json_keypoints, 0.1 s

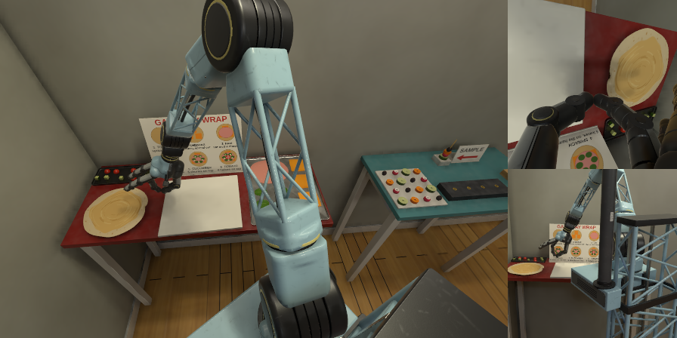R 704 79 124, 21 34 -92, 46 79 40, 0, tips 0 -10 176, 30 118 163, 0 11 178, -30 118 163. Base. Camera 4 153 840, 56 -43 -71, -60 -80 0
{"arm": {"points": [679.0, 37.7, 233.9, 699.5, 70.8, 120.0, 708.7, 86.7, 128.0], "thumb": [0.0, -10.0, 175.7], "index": [30.3, 117.6, 162.7], "middle": [0.0, 11.1, 177.8], "ring": [-30.3, 117.6, 162.7]}, "base": [0.0, 0.0, 0.000]}

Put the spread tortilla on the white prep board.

{"arm": {"points": [702.2, 78.0, 229.2, 711.3, 92.0, 108.3, 732.9, 129.2, 122.7], "thumb": [0.0, -25.0, 175.7], "index": [30.3, 124.6, 156.7], "middle": [0.0, 25.1, 177.8], "ring": [-30.3, 124.6, 156.7]}}
